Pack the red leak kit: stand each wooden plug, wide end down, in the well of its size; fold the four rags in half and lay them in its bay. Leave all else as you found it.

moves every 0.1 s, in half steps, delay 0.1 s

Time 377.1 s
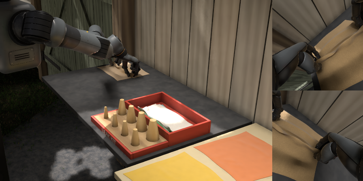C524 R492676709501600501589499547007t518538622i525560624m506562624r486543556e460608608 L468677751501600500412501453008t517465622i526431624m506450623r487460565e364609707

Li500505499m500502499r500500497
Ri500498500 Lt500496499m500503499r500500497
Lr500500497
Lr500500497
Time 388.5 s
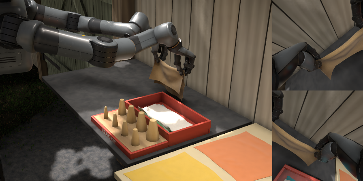C524 R551640619500600500588500548000t517541622i524557624m506555623r486543556e471591538 L527641661500600500412500452000t519459622i524443623m506452625r486457557e423600688

R537502440500496500500 L532502437500496497500
R535504440 L532504437
R533506439 L533504439
R532508437 L533504439
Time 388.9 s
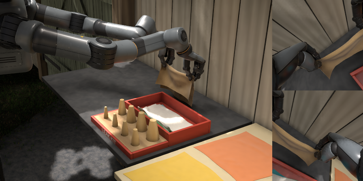C524 R559641607500600500587500550000t517541622i524557624m506555623r486543556e471591533 L534642647500600500414500450000t519459622i524443623m506452625r486457557e431598675

R533508439 L533506439
R533506439 L533504439
R532506440 L530504442
R526506446500500500500e500492494 L526504446
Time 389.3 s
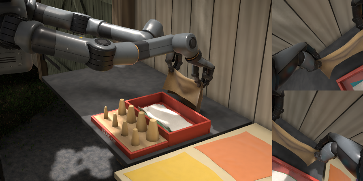C524 R567643593500600500587500550000t517541622i524557624m506555623r486543556e470591531 L542644633500600500413500450000t519459622i524443623m506452625r486457557e437595659

R517506451 L520504451
R509504456 L510504458e504480436
R501504463 L501502463500498497500e501486460
R495504472 L498502472e501492480
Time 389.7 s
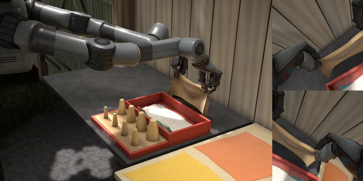C524 R571644582500600500587500550000t517541622i524557624m506555623r486543556e470590529 L546645622499600500413499450000t519459622i524443623m506452625r486457557e438591641

R492504480 L494504479e503496497
R493504487 L493502487e503498509
R495500494 L495502494e503500509
L497502497e501498504
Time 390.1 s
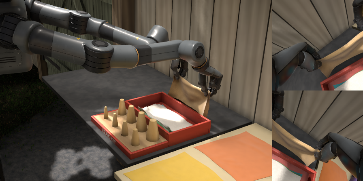C524 R570645577500600500587499550000t517541622i524557624m506555623r486543556e469590524 L545646617500600500414500449000t519459622i524443623m506452625r486457557e439589640

R499500499 Le500498500
hold
hold
hold
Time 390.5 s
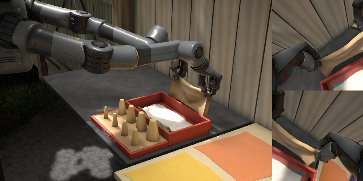C524 R570645577500600500587500550000t517541622i524557624m506555623r486543556e469590523 L544646617500600500414500449000t519459622i524443623m506452625r486457557e439589640

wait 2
L499500501
hold
L499498501
L499498501
